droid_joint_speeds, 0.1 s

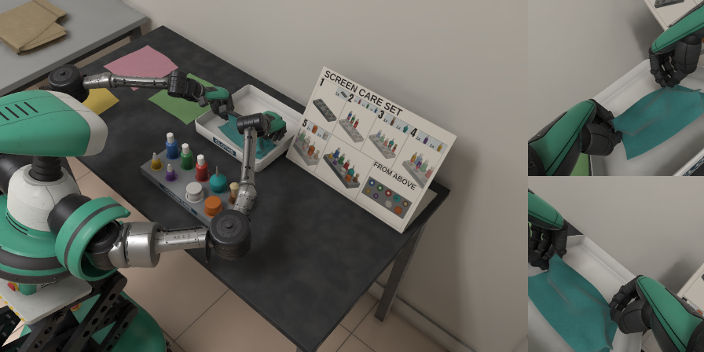R joints 118 54 -84 90 72 -57 35, 726 -224 40, 15 11 -98, 98 12 16, 0, tips 15 45 122, 21 57 125, 4 55 124, -13 53 122, -28 55 109. L joints 122 17 -90 77 65 -59 58, 717 -66 37, 12 -18 -98, -96 22 -16, 0, tips 16 -47 122, 21 -55 126, 4 -48 124, -13 -47 122, -28 -50 109. Torso joints 60. Base. Camera -159 -912 1124, 52 41 -75, 62 -78 1

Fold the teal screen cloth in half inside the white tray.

[-0.07, -0.07, -0.01, -0.14, -0.01, 0.09, -0.06, 1.00, 0.000, 0.000, 0.000, 0.000, 0.000, 0.000, 0.000, 0.000, 0.000, 0.000, 0.000, 0.000, 0.000, 0.000, 0.000, -0.03, -0.08, 0.01, -0.19, 0.08, 0.00, -0.13, 1.00, 0.000, 0.000, 0.000, 0.000, 0.000, 0.000, 0.000, 0.000, 0.000, 0.000, 0.000, 0.000, 0.000, 0.000, 0.000, 0.000, 0.000, 0.000, 0.00]
